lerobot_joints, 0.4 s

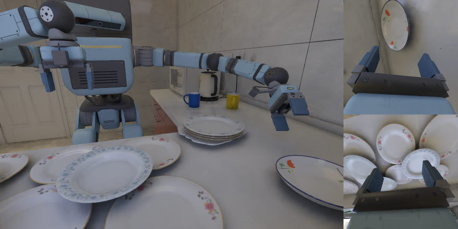R joints 91 14 -80 84 -90 100 -111, 620 -10 1063, 0 0 -100, 0 100 0, 94. L joints 80 62 -87 61 113 -39 56, 782 625 949, 70 -26 -67, -63 23 -74, 94. Torso joints 239. Camera 1159 142 1130, -92 25 -31, 26 96 -1
{"right_j1.pos": 91.2, "right_j2.pos": 14.5, "right_j3.pos": -80.3, "right_j4.pos": 83.7, "right_j5.pos": -90.0, "right_j6.pos": 100.0, "right_j7.pos": -110.7, "right_grip.pos": 100, "left_j1.pos": 79.6, "left_j2.pos": 61.6, "left_j3.pos": -86.8, "left_j4.pos": 61.0, "left_j5.pos": 113.3, "left_j6.pos": -38.9, "left_j7.pos": 56.1, "left_grip.pos": 100, "t1.pos": 239.5}

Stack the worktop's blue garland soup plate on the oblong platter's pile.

{"right_j1.pos": 89.7, "right_j2.pos": 16.0, "right_j3.pos": -79.6, "right_j4.pos": 85.1, "right_j5.pos": -91.2, "right_j6.pos": 96.7, "right_j7.pos": -109.0, "right_grip.pos": 57, "left_j1.pos": 79.6, "left_j2.pos": 61.6, "left_j3.pos": -86.8, "left_j4.pos": 61.1, "left_j5.pos": 113.2, "left_j6.pos": -38.9, "left_j7.pos": 56.2, "left_grip.pos": 100, "t1.pos": 239.5}
